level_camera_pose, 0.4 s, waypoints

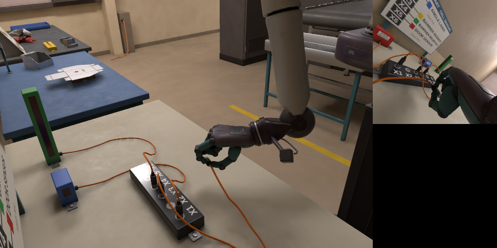R 22 425 568, -54 84 10, -84 -54 0, 2, tips 18 34 106, 19 58 108, 7 45 63, -10 42 56, -22 42 51. Base. Camera 501, -3 48 88, 100 6 0
R506606392446584510416446500002t500500500i500500500m500500500r500500500l500500500 B500500500

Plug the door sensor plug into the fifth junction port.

R492604397436572474424442528000t501508496i501491494m500499501
